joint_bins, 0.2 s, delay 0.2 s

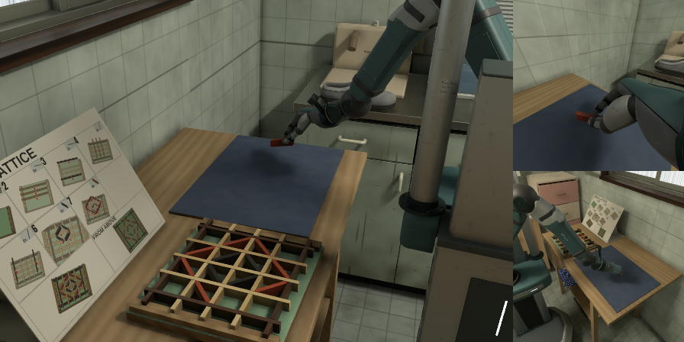R joints -67 29 122 -26 54, 254 556 90, -28 61 -75, 89 45 4, 0, tips 15 35 124, 17 53 126, 6 45 63. Torso joints 545. Base. Camera -1014 160 662, 83 32 -45, 36 -93 1

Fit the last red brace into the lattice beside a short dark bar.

126 118 151 113 133 0 128 128 128 128 128 128 128 129 128 128 128 128 128
